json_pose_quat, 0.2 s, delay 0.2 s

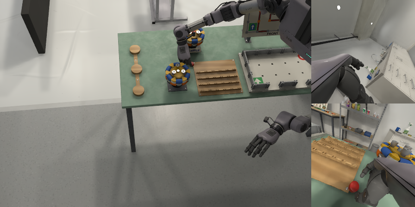R 261 -518 842, -26 12 -96, 55 83 -5, 25, tips 15 19 124, 23 75 125, 5 43 74, -11 40 66, -27 38 60. L 484 216 1095, 72 25 -65, -69 13 -71, 96, tips 15 12 123, 26 -105 124, 5 -106 125, -16 -106 122, -40 -102 103. Base. Camera 1226 440 2556, -30 -41 -86, -82 58 1
{"right": {"position": [0.261, -0.518, 0.842], "rotation": [0.145, -0.288, -0.946, -0.019], "gripper": 0.025, "thumb": [0.015, 0.019, 0.124], "index": [0.023, 0.075, 0.125], "middle": [0.005, 0.043, 0.074], "ring": [-0.011, 0.040, 0.066], "little": [-0.027, 0.038, 0.060]}, "left": {"position": [0.484, 0.216, 1.095], "rotation": [0.379, -0.637, 0.648, -0.178], "gripper": 0.096, "thumb": [0.015, 0.012, 0.123], "index": [0.026, -0.105, 0.124], "middle": [0.005, -0.106, 0.125], "ring": [-0.016, -0.106, 0.122], "little": [-0.040, -0.102, 0.103]}, "base": [0.000, 0.000, 0.000]}

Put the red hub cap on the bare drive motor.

{"right": {"position": [0.254, -0.517, 0.822], "rotation": [0.131, -0.342, -0.930, -0.026], "gripper": 0.026, "ring": [-0.012, 0.040, 0.066], "little": [-0.027, 0.038, 0.059]}}
